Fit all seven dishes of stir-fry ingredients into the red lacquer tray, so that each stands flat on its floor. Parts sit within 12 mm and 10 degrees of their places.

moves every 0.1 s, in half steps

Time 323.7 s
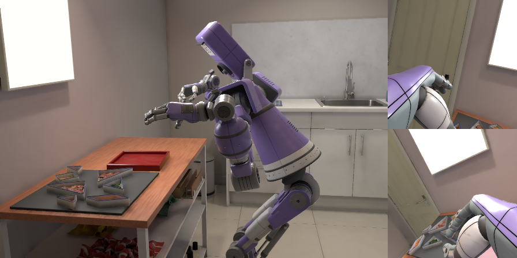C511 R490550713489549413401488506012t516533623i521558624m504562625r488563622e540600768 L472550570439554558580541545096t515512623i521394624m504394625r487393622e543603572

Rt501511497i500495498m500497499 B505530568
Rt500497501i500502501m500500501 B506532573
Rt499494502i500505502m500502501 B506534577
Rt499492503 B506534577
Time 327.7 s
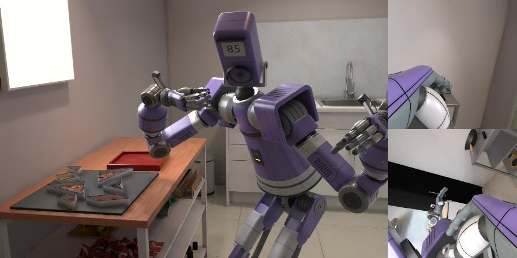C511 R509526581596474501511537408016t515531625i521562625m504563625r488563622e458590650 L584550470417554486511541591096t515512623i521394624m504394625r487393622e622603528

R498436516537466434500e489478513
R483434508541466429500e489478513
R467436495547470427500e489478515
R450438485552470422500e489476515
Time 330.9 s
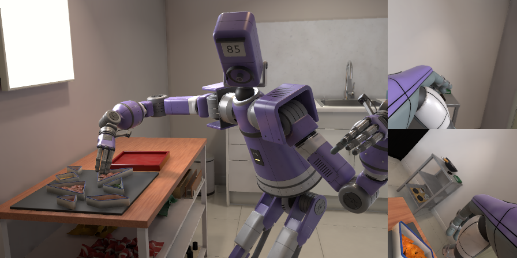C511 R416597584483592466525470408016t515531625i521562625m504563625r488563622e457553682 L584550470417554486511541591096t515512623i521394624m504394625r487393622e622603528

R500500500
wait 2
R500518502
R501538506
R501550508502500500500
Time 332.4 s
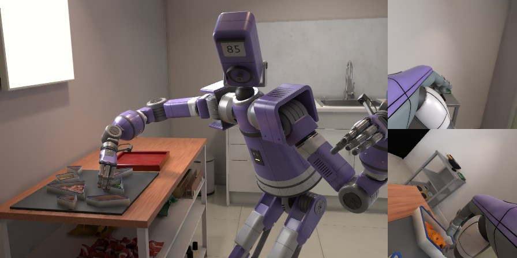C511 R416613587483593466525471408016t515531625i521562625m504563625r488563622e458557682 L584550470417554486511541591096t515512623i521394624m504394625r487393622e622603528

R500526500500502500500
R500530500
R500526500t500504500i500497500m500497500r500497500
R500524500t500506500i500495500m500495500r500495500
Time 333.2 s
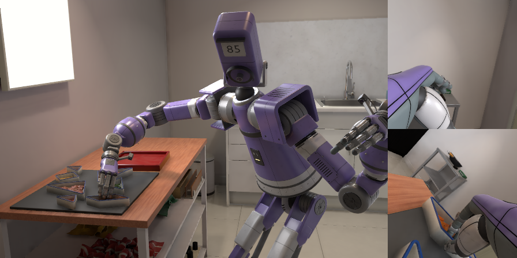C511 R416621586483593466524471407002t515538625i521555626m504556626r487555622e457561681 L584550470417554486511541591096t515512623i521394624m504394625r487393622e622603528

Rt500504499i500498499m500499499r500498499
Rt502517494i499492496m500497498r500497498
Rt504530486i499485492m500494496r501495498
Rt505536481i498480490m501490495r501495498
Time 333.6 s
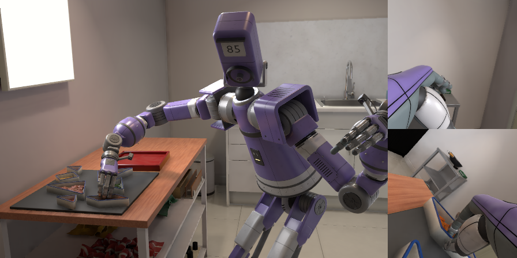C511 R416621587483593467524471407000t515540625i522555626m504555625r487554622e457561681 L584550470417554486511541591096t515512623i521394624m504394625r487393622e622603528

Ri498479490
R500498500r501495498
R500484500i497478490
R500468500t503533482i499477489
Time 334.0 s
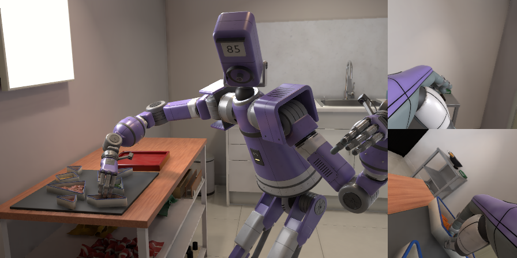C511 R416620587483593467524471407000t516542624i520556626m505554625r488551621e458561681 L584550470417554486511541591096t515512623i521394624m504394625r487393622e622603528

R500454500
R500448502
R499446512500504500500
R500454522500510500500
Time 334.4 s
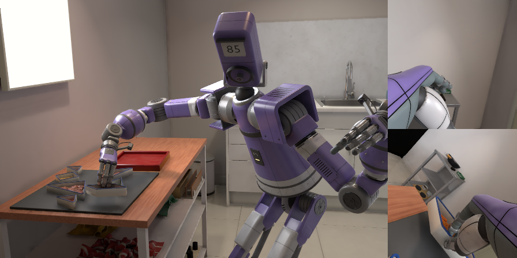C511 R416610588482593467523471407000t516541624i521555626m505554625r488552621e459557684 L584550470417554486511541591096t515512623i521394624m504394625r487393622e622603528

R499470528498512500500
R499484526498510500500
R500494516500506500500
hold
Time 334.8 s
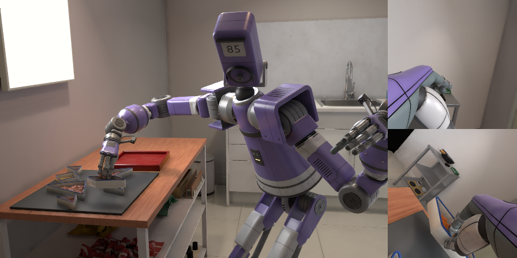C511 R416605593480593468517471406000t516541624i521555626m505554625r488552621e462554689 L584550470417554486511541591096t515512623i521394624m504394625r487393622e622603528

hold
hold
R501498508500504500500
R500498520500508500500
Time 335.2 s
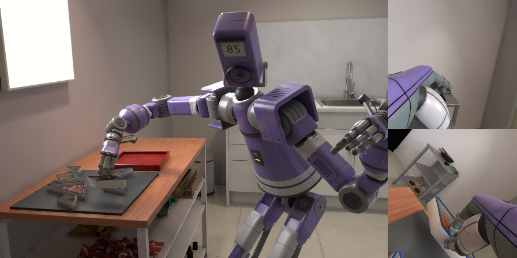C511 R416605594479593469514471405000t516541624i521555626m505554625r488552621e462554689 L584550470417554486511541591096t515512623i521394624m504394625r487393622e622603528

R498500538500514500500
R500500556500522500500
R500500578500530500500
R499500591500534500500
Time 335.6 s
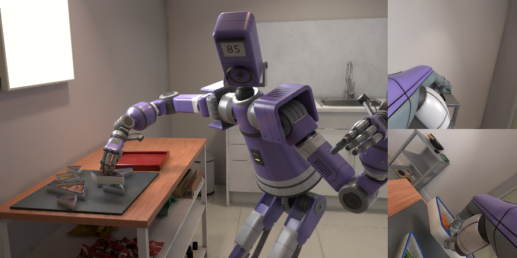C511 R416605608473593473496471404000t516541624i521555626m505554625r488552621e471552698 L584550470417554486511541591096t515512623i521394624m504394625r487393622e622603528

R498500597500536500500
R498498597500538500500t501533482i498476488r500498499
R500498595502536500500e567484545
R498500595502536500500e566486537
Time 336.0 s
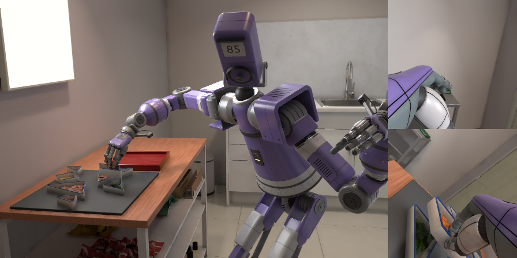C511 R415605627468593481473472408000t516541624i521555626m505554625r488552621e486548710 L584550470417554486511541591096t515512623i521394624m504394625r487393622e622603528

R498500595500538500500e566486531
R498500597500538500500e559482524
R496498597502538500500e556480520
R495498593502536500500e550482515
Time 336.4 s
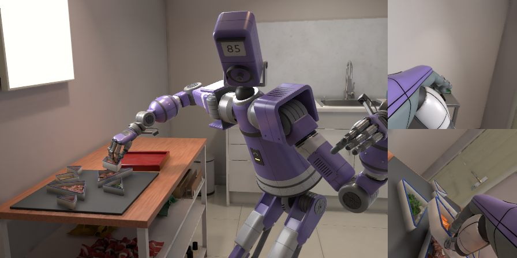C511 R414605652464593493445473421000t516541624i521555626m505554625r488552621e499544716 L584550470417554486511541591096t515512623i521394624m504394625r487393622e622603528

R498500595500536500500e554490515
R498498597500538500500e552498513
R496500595502538500500
R496500595502538500500
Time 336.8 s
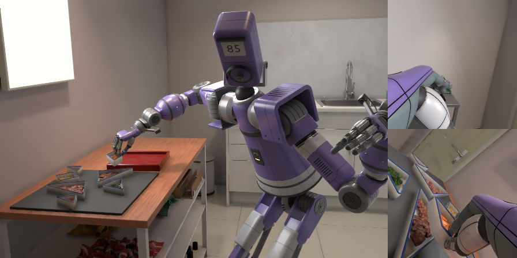C511 R414605673463593504425473440000t516541624i521555626m505554625r488552621e510543718 L584550470417554486511541591096t515512623i521394624m504394625r487393622e622603528

R496500597500538498500
R496500597500538500500e535522504
R496504595502538500500e528532503
R496508599502538500500
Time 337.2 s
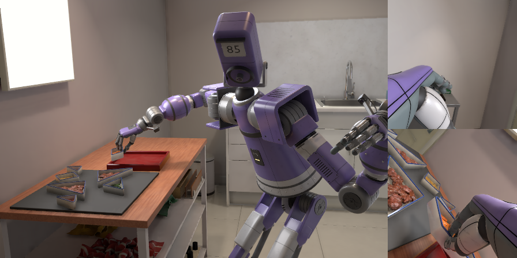C511 R413606695467593515410474464000t516541624i521555626m505554625r487552621e518547719 L584550470417554486511541591096t515512623i521394624m504394625r487393622e622603528

R496516595500536500500
R495522591500536500500
R496522575502530500500
R498518557502524500500
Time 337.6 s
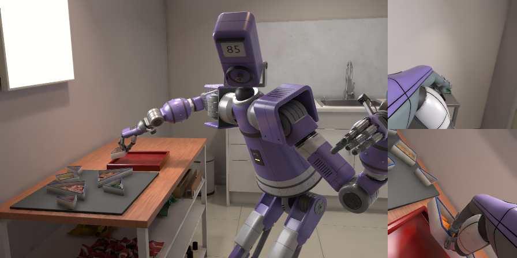C511 R412611714472593523404474487000t516541624i521555626m505554625r487552621e520552720 L584550470417554486511541591096t515512623i521394624m504394625r487393622e622603528

R499510530
R499502508500504500500
Rt501532483
hold
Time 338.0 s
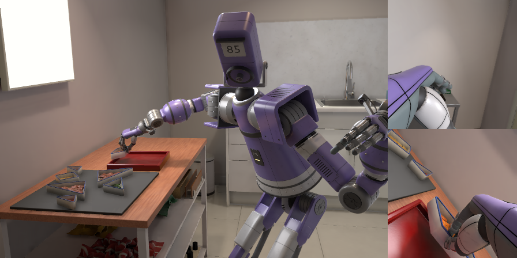C511 R412612716473593524404474491000t516541624i521555626m505554625r487552621e520553719 L584550470417554486511541591096t515512623i521394624m504394625r487393622e622603528

R500502500
R500512500
R500524500502502500500e498520498 Le498500500
R500526500e500520498
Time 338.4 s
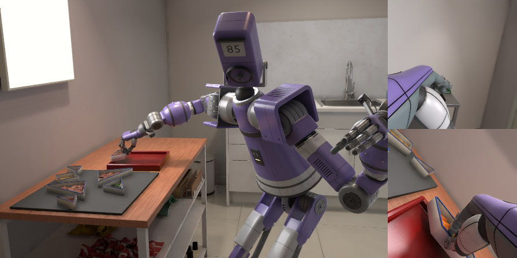C511 R412615716473593525404475491000t516541624i521555626m505554625r487552621e519555719 L584550470417554486511541591096t515512623i521394624m504394625r487393622e622603528

R500524498500500500500e498514498
R500520498e496512498
R498518500
R498512500
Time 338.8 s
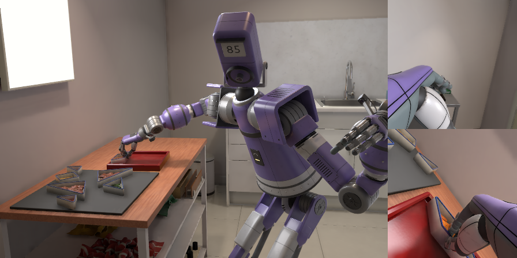C511 R412620716473593524404475491000t516541624i521555626m505554625r487552621e518558719 L584550470417554486511541591096t515512623i521394624m504394625r487393622e622603528

R500504500
hold
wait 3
R500500502
hold
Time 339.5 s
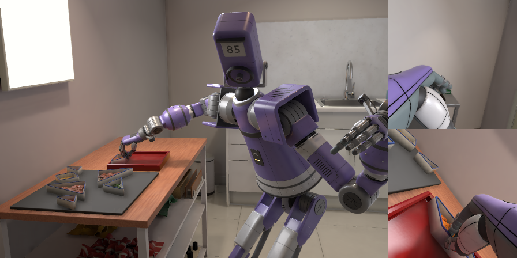C511 R412620716473593524404475491000t516541624i521555626m505554625r487552621e518558719 L584550470417554486511541591096t515512623i521394624m504394625r487393622e622603528

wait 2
Rt499517493i499487495m500496498r500499500
R500502500t501500500i500499500m500499500r500499500
Rt500499500i500501500m500501500r500501500
Rt500499500i500502500m500502500r500502500
Rt500499499i500502499m500502499r500503500
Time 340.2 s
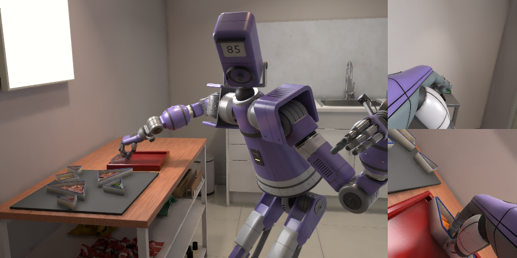C511 R412620717473593525404475491003t516539625i521558626m505556625r487554622e518558719 L584550470417554486511541591096t515512623i521394624m504394625r487393622e622603528

Rt500498500i500502500m500503500r500503500
Rt500491499i500507499m500507500r500508500
Rt499492500i500507499r500508500
Rt499495500i500505499m500503500
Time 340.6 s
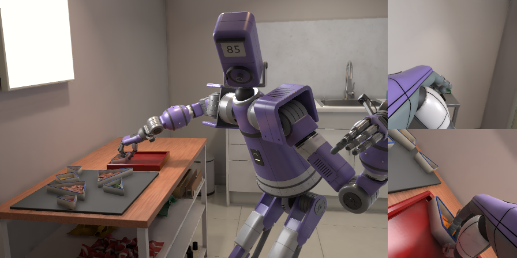C511 R412620717473593524404475491017t515531624i521564625m505563625r487562621e518558719 L584550470417554486511541591096t515512623i521394624m504394625r487393622e622603528

Ri500500501
Ri500498500
Ri500498500
hold
hold
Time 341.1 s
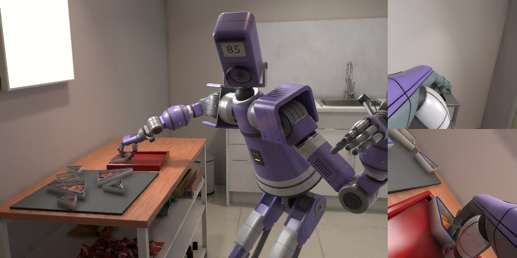C511 R412620717473593524404475491016t515531624i521563625m505562625r487563622e518558719 L584550470417554486511541591096t515512623i521394624m504394625r487393622e622603528

R500480500
R500458498
R493448493
R480446482
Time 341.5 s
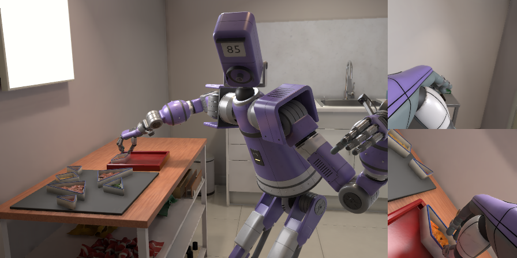C511 R411611715473593524404475491016t515531624i521563625m505562625r487563622e519554719 L584550470417554486511541591096t515512623i521394624m504394625r487393622e622603528

R460458464e464496498
R444474447e447508491
R433488438498500502500
R427496431
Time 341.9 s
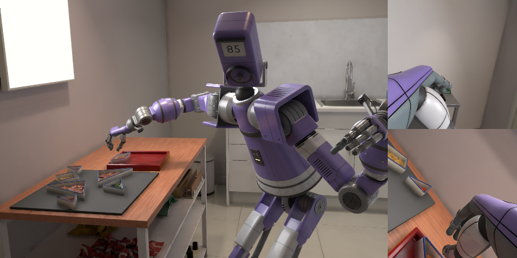C511 R398606704473593524404474491016t515531624i521563625m505562625r487563622e507554718 L584550470417554486511541591096t515512623i521394624m504394625r487393622e621603528

R426500429
R426502429500500502500
R426506429
R429512431500500502500
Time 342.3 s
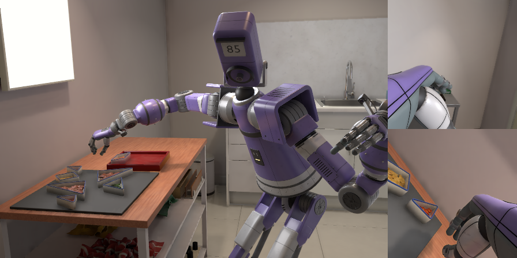C511 R384607690472593523404473491016t515531624i521563625m505562625r487563622e488552711 L584550470417554486511541591096t515512623i521394624m504394625r487393622e621603528

R429518431498500502500
R433520437
R442518446500500502500
R457516458
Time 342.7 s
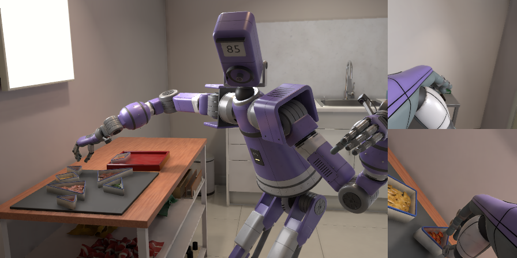C511 R368611675471593523404472492016t515531624i521563625m505562625r487563622e471550699 L584550470417554486511541591096t515512623i521394624m504394625r487393622e622603528

R478510478e475494476
R493504493
hold
hold
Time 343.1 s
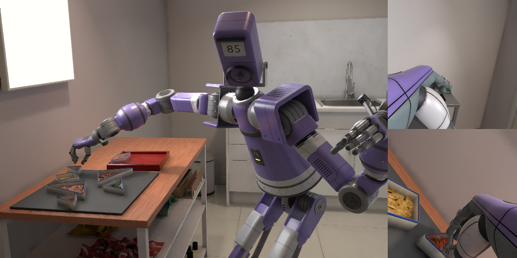C511 R366612673471593523404472492016t515531624i521563625m505562625r487563622e467549695 L584550470417554486511541591096t515512623i521394624m504394625r487393622e622603528

R500514500
R500528500
R500532500
R500526500t500502500i500498500m499498500r500497500
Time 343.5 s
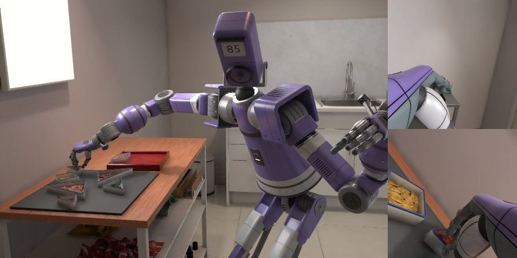C511 R366618673471593523404472492016t515531624i521563625m504562625r487563622e466550694 L584550470417554486511541591096t515512623i521394624m504394625r487393622e621603528

R500524500t500505500i500496500m499496500r500495500
R500520500i500496500m500495500r500495500
R500512500t500504500i500495500m500495500r500495500
Rt500504500i500495500m500495500r500495500
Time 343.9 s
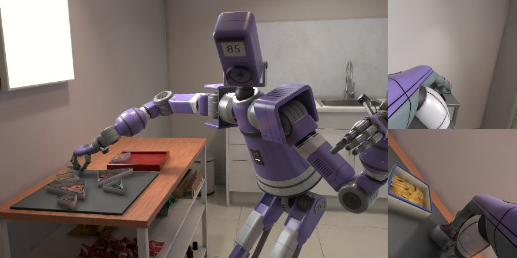C511 R366621673471593523404472492006t515536624i521557625m504557625r487557622e465552693 L584550470417554486511541591096t515512623i521394624m504394625r487393622e621603528

Rt500504500i500495500m500495500r500495500
Rt500504500i500495500m500495500r500495500
Rt500502499i500499499m500499499r500495500
Rt501509497i500496498m500498499r500498499
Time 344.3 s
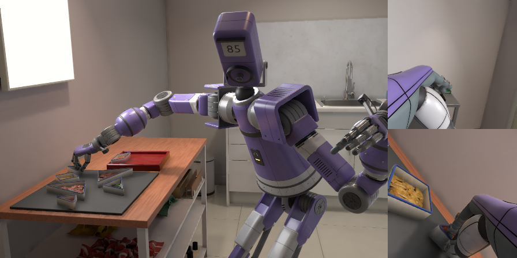C511 R366621673471593523404472491002t515537625i521554626m504554626r487552622e465551693 L584550470417554486511541591096t515512623i521394624m504394625r487393622e621603528

Rt502517493i499492496m501497497r501497499
Rt502521491i499489495m501495497
R500498500t502519492i499488495
R500484500
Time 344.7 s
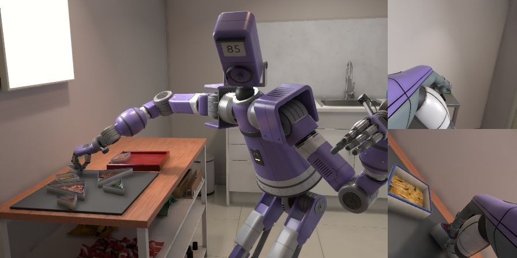C511 R366621673471593523404472491000t516539624i521555625m504554625r488551622e465551693 L584550470417554486511541591096t515512623i521394624m504394625r487393622e621603528

R500468500t501518493r500497499
R500454500
R502448502
R509448507500504500500
